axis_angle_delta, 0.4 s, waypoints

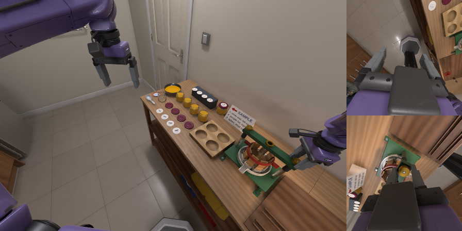R 402 -456 232, 0 0 -100, -98 18 0, 38. L 494 228 482, 0 0 -100, 0 -100 0, 94. Base. Camera 131 9 708, 70 8 -71, 11 -99 0

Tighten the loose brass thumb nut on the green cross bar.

right position: 0.1 0.0 0.1; rotation: 0.01 0.00 1.00 62.6
left position: 0.0 0.0 0.0
base: 0.0 0.0 0.0
